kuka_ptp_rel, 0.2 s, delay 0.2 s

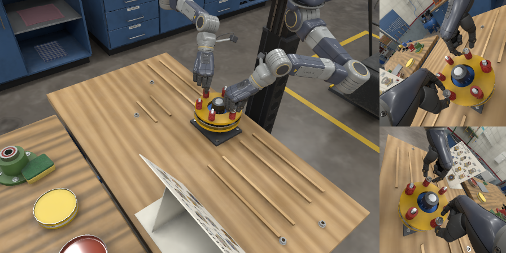R joints 6 86 -89 87 65 -60 37, 469 137 158, 0 0 -100, 65 76 0, 18, tips 15 24 124, 15 69 125, 6 43 74, -10 40 66, -21 39 60. L joints 78 72 -79 104 82 -69 -13, 468 292 157, 0 0 -100, -82 57 0, 10, tips 15 -29 124, 15 -65 125, 7 -43 74, -10 -40 66, -22 -39 59. Torso joints 622. Base. Camera 1129 872 896, -45 -56 -70, -80 59 4

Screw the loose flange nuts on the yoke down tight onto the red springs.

R: GRIP(17.2)
L: GRIP(0.0)
L: SET_thumb({thumb_x 0.1, thumb_y -5.8, thumb_z -1.8})
L: SET_index({index_x 0.5, index_y 6.7, index_z -2.4})
L: SET_middle({middle_x 0.0, middle_y 0.0, middle_z -1.1})
L: SET_ring({ring_x 0.0, ring_y 0.0, ring_z -1.1})
L: SET_little({little_x 0.8, little_y 0.0, little_z -1.0})
